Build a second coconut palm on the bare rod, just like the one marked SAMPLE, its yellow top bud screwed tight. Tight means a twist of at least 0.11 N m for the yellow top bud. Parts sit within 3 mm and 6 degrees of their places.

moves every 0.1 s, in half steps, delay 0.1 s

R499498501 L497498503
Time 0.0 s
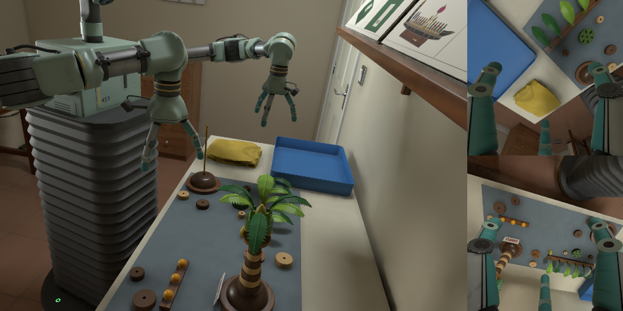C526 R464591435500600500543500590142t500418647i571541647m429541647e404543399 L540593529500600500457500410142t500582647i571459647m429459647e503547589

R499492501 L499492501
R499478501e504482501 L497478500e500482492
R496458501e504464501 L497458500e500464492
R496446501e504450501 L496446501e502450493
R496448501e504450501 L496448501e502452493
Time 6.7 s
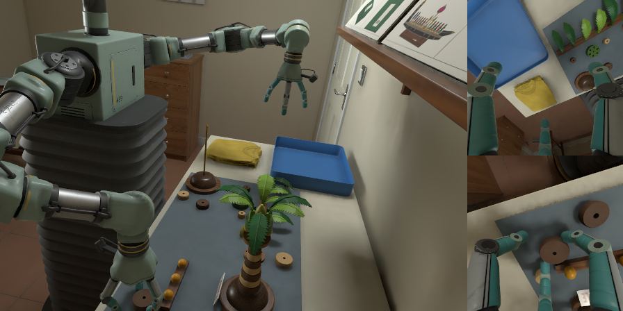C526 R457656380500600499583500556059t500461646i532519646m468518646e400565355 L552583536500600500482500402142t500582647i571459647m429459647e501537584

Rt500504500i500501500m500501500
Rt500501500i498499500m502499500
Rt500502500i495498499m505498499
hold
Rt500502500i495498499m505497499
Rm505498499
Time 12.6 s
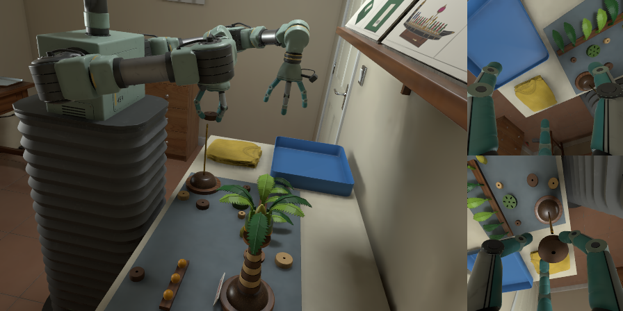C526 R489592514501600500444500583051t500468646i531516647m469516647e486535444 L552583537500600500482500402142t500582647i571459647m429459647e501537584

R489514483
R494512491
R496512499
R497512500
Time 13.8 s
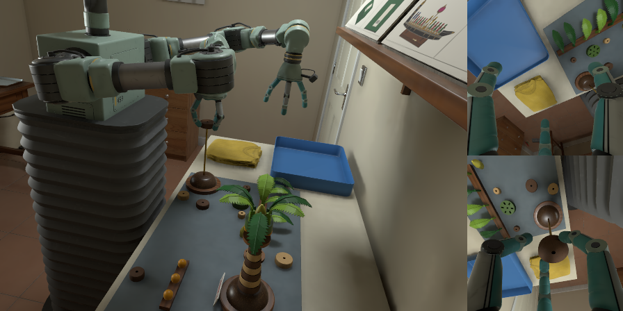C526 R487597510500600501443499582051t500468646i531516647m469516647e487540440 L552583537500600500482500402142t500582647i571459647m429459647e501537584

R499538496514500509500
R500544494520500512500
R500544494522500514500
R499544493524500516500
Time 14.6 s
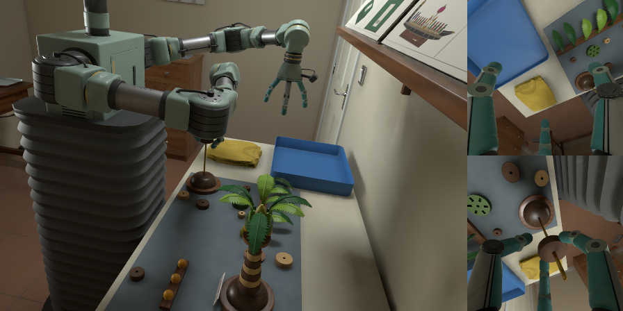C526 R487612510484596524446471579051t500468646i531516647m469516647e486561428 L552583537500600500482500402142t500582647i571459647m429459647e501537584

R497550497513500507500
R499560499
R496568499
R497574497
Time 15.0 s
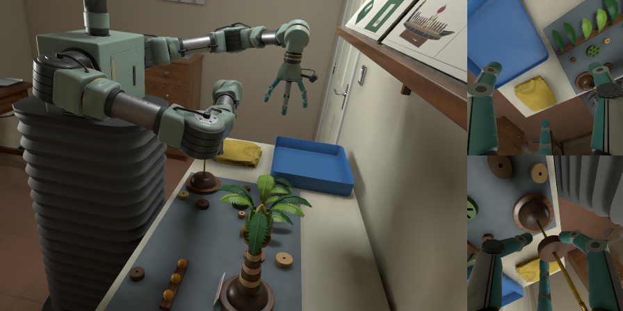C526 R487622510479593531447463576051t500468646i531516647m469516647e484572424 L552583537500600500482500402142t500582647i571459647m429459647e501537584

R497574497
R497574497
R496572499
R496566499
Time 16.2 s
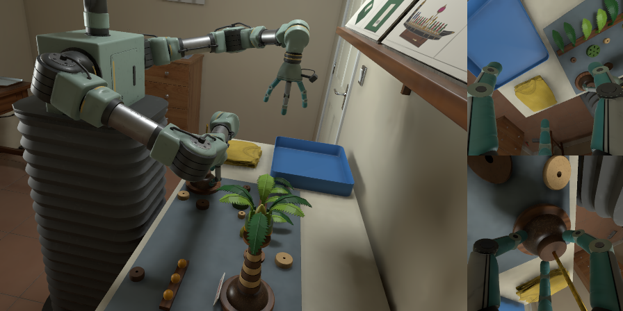C526 R487646510479593531447463576067t500458646i536520647m464520647e480587425 L552583537500600500482500402142t500582647i571459647m429459647e501537584

hold
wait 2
R504480487
R513464473
R530454448
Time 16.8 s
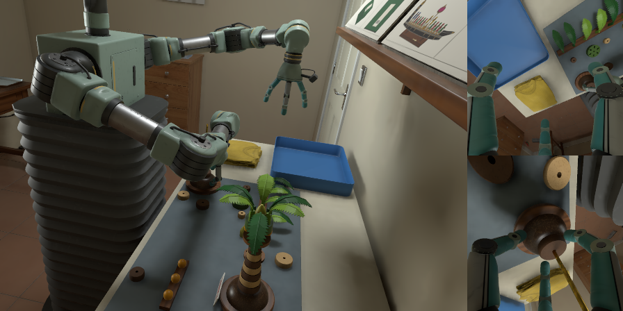C526 R488644509479593531447463576069t500458646i537521647m463521647e480586424 L552583537500600500482500402142t500582647i571459647m429459647e501537584

R543456427494504500500t500503500i497498500m503498500
R555464405484510498500i495497499m505497499
R558470390475516497500i498499500m503499500
R562476381466520494500t500503499i496498499m504498499
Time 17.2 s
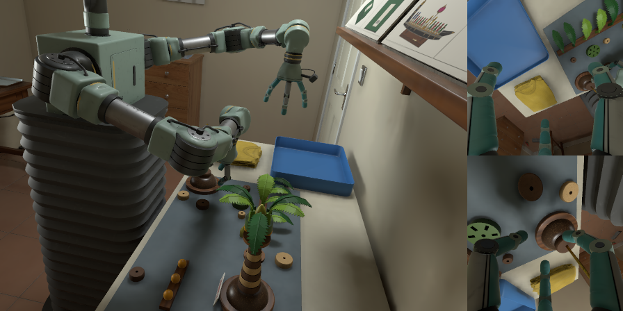C526 R496637496481595527450467580063t500460646i534520646m466520646e480579416 L552583536500600500482500402142t500582647i571459647m429459647e501537584

R568478378463522494500t500501500i501500500m499500500
R572478379465522492500
R574478381468520493500t500499501
R575478382469520491500
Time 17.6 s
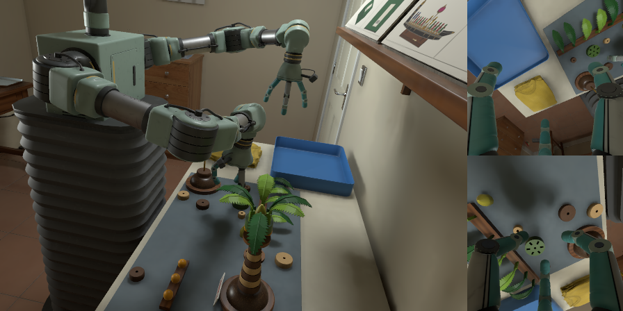C526 R509634474487599508460487591062t500461646i534519646m466519646e480567410 L552583537500600500482500402142t500582647i571459647m429459647e501537584

R575478382470518490500
R578480382470518490500
R579486384472518488500
R579496384472518488500
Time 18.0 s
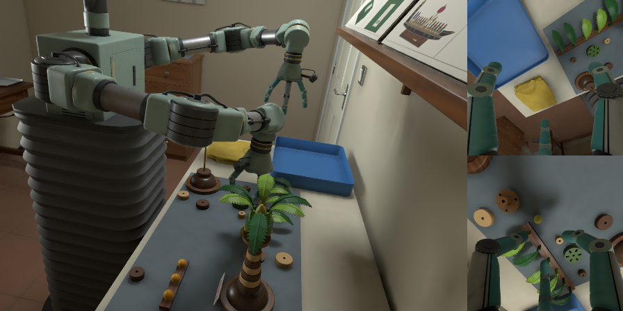C526 R523631453493599492471506596063t500460647i534519646m466519646e480558407 L552583536500600500482500402142t500582647i571459647m429459647e501537584

R576508384473518487500
R574524386473518487500
R566540393473518487500
R555552410476514487500
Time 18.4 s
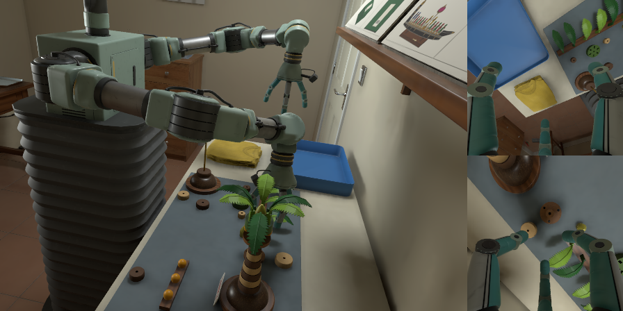C526 R538633432498597476483523596063t500460647i534519646m466519646e481556409 L552583537500600500482500402142t500582647i571459647m429459647e501537584

R542556428479512487500
R526548452485508490500
R513534470
R504516487496502496500
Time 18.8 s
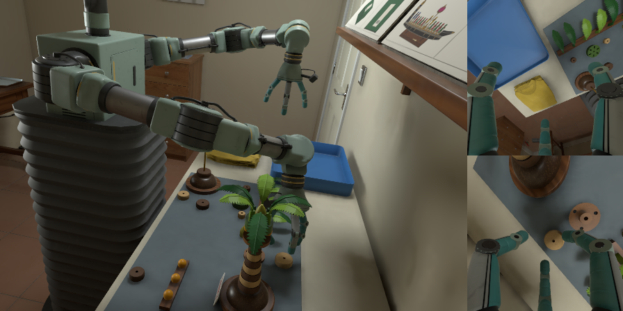C526 R546642419501594465492535593063t500460647i534519646m466519646e482563414 L552583536500600500482500402142t500582647i571459647m429459647e501537584

hold
R497500500
hold
hold
hold
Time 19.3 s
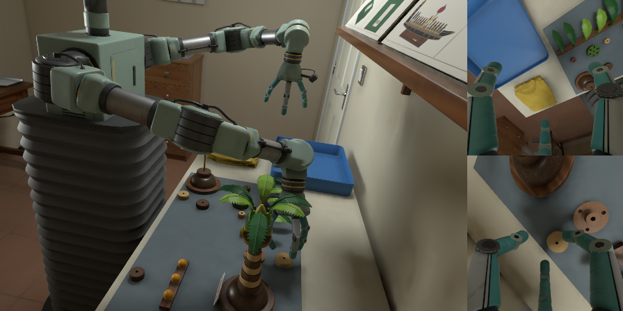C526 R546644418502593464493536593063t500460647i534519646m466519646e482565415 L552583537500600500482500402142t500582647i571459647m429459647e501537584

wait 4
R497514500
R496530499
R494542500
R496542499
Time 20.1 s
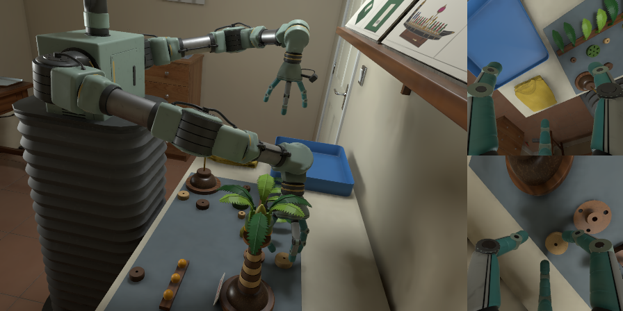C526 R546647418502593464493536593063t500460647i534519646m466519646e482567416 L552583537500600500482500402142t500582647i571459647m429459647e501537584

R497534500
R497524500t500505500i497499501m503499501
R496512499i491495501m509495501
R496506499t500506500i491495500m509495500
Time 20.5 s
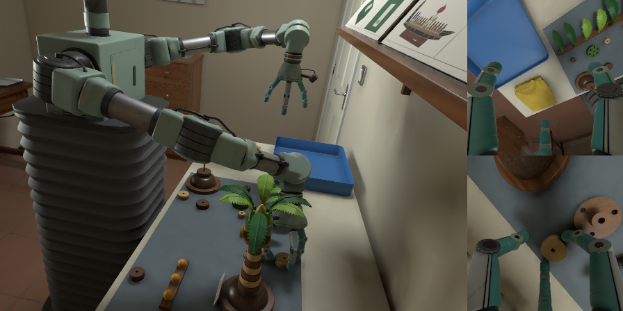C526 R547654418502593464493536593060t500463647i533519647m467519647e482572418 L552583536500600500482500402142t500582647i571459647m429459647e501537584

Rt500506500i495497500m505497500
Rt500503499
Rt500502499i494498498m506498498
Rt500501499
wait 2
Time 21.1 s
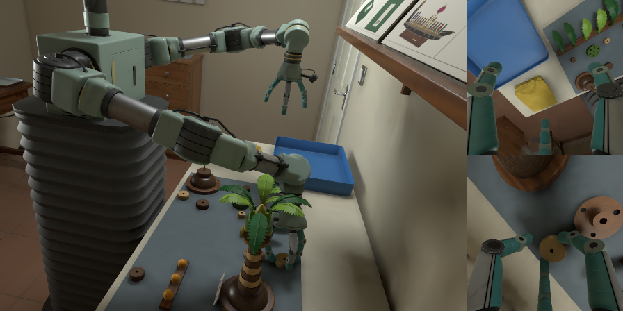C526 R547655418502593464493536593047t500469646i528515647m471515647e482573418 L552583537500600500482500402142t500582647i571459647m429459647e501537584

R494496500
R494488500
R493468501
R489446508501498499500
R473428527501496499500
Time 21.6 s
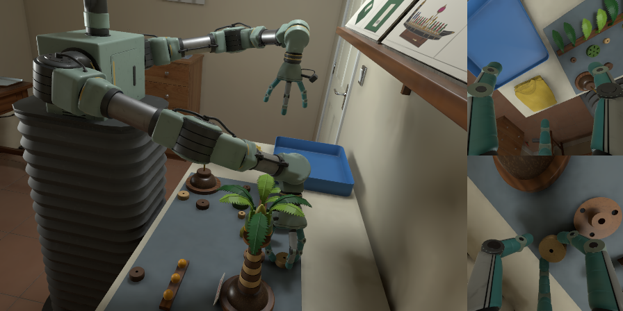C526 R546653419502593464493536593047t500470646i528514647m471514647e482572417 L552583537500600500482500402142t500582647i571459647m429459647e501537584

R454418550501494499500
R437406570500492500500
R430398583501490501500
R425394590501488501500
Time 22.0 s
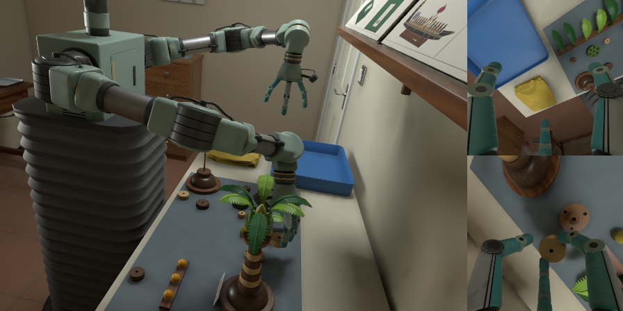C526 R540640426505593465490536593047t500470646i528514647m471514647e481560410 L552583536500600500482500402142t500582647i571459647m429459647e501537584

R424396594501488501500
R422400598501488501500
R424404602500488503500
R425406607500488503500
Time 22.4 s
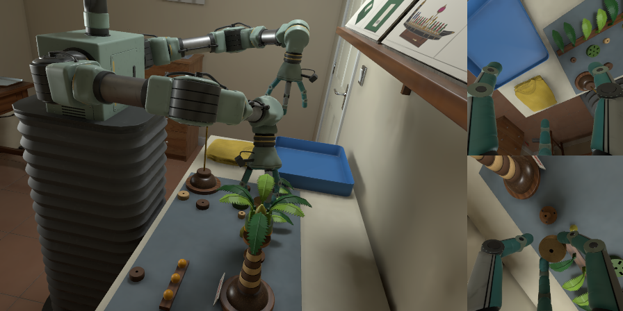C526 R527621442508594466483535592047t500470646i528514647m471514647e480546409 L552583537500600500482500402142t500582647i571459647m429459647e501537584

R425410609500488503500
R426416614501488501500
R426422616501488501500
R428428621501486501500
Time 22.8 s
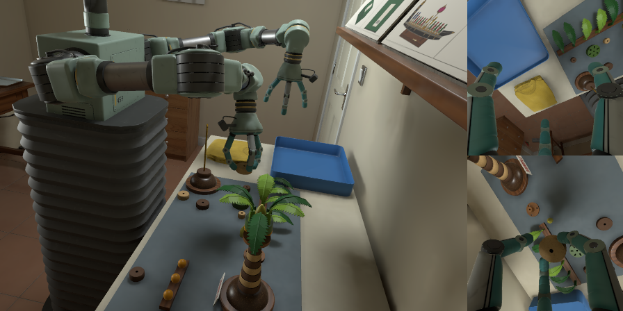C526 R514606461510594466476535590047t500470646i528514647m471514647e482535418 L552583537500600500482500402142t500582647i571459647m429459647e501537584

R431432624501486501500
R430440626500484500500
R432448631500482500500
R432460633500478500500
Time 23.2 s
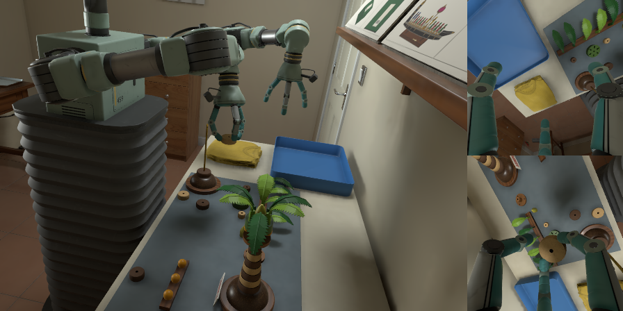C526 R502594483512594467468535588047t500470646i528514647m471514647e483527434 L552583537500600500482500402142t500582647i571459647m429459647e501537584

R436472632500476500500
R445488621500474500500
R456500601500474500500
R469508572500478500500
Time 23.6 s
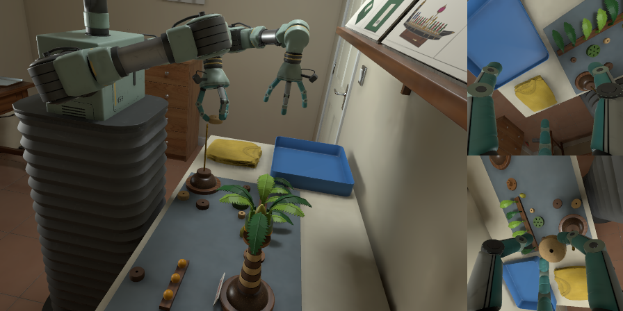C526 R491588507517593469456536582047t500470646i528514647m471514647e482523456 L552583537500600500482500402142t500582647i571459647m429459647e501537584

R481508544500486500500
R488504520500492500500
hold
hold
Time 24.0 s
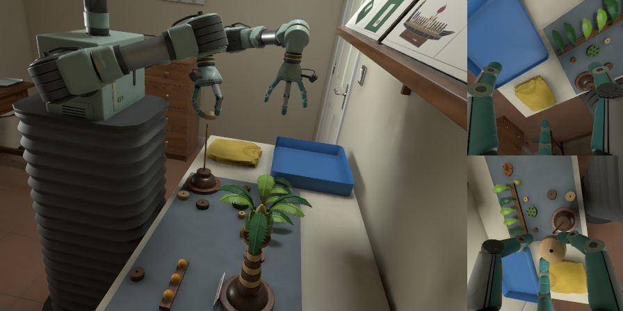C526 R488590518520593470447536577047t500470646i528514647m471514647e481523466 L552583537500600500482500402142t500582647i571459647m429459647e501537584

hold
hold
hold
hold
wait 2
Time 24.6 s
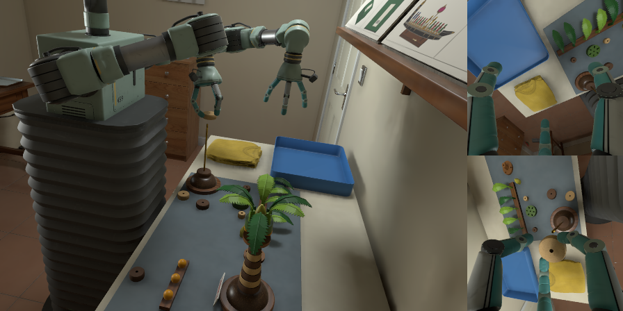C526 R487590518520593470447536577047t500470646i528514647m471514647e481523466 L552583537500600500482500402142t500582647i571459647m429459647e501537584

hold
R493502482
R491506467
R491512462503500500500
R493512467e513520470
R495512480
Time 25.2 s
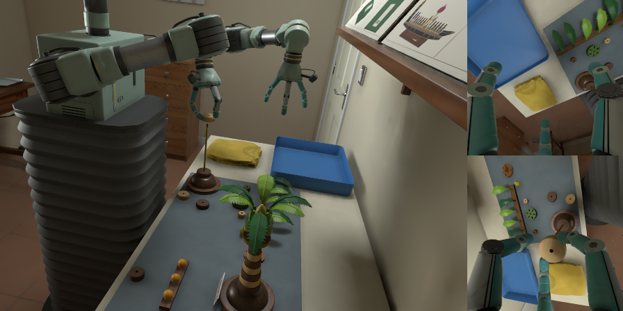C526 R487591514520593471447536577047t500470646i528514647m471514647e482524462 L552583537500600500482500402142t500582647i571459647m429459647e501537584

R496510493
R496512499
R497514500
R497520497
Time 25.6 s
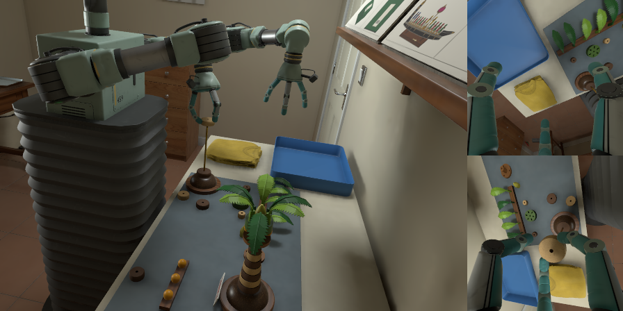C526 R486594512520594472447535577047t500470646i528514647m471514647e483527460 L552583537500600500482500402142t500582647i571459647m429459647e501537584

R497528497501500501500
R499528496510500507500
R500526494517500512500
R502524493524500516500
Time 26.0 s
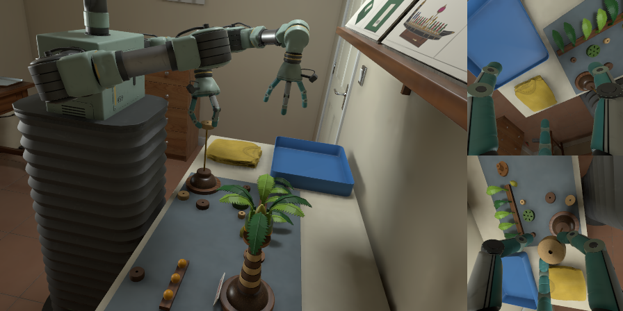C526 R486598512519594473446533578046t500470646i528514646m471514646e484531459 L552583537500600500482500402142t500582647i571459647m429459647e501537584

R502524493525500517500
R500524494525500517500
R500524494525500517500
R500524494525500517500
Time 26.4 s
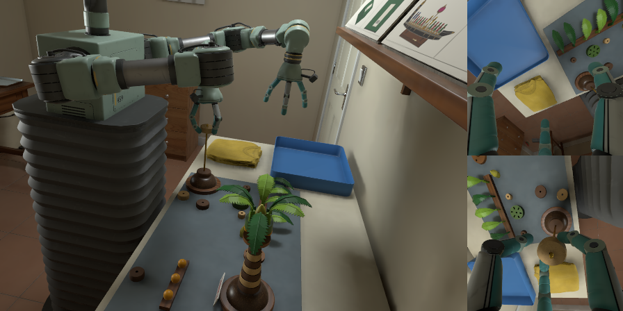C526 R487603511509599487444516581047t500470646i529514646m472514646e487540450 L552583536500600500482500402142t500582647i571459647m429459647e501537584

R500524494527500516500
R500524494527500516500
R500524494525500517500
R500524494525500517500
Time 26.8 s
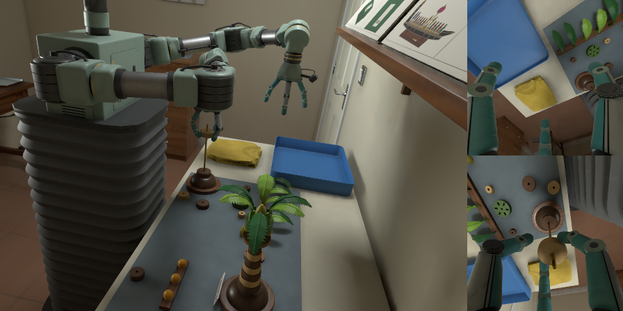C526 R487608511498600503443497582047t500470646i529514646m472514646e488551440 L552583537500600500482500402142t500582647i571459647m429459647e501537584

R500526494525500517500
R500526494525502517500
R500526494525500517500
R499526496525500517500
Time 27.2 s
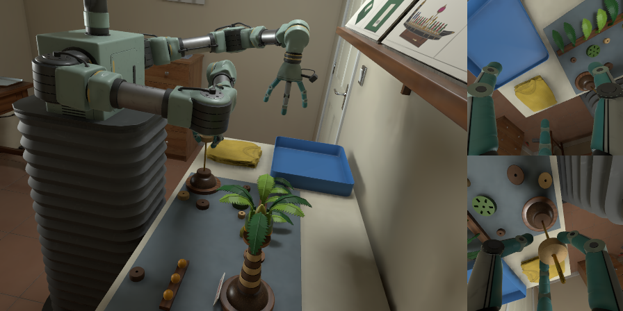C526 R487613511487598518445478580047t500470646i529514646m472514646e487562431 L552583537500600500482500402142t500582647i571459647m429459647e501537584

R499526496527500516500
R499524496522500514500
R499526496517500512500
R497540497
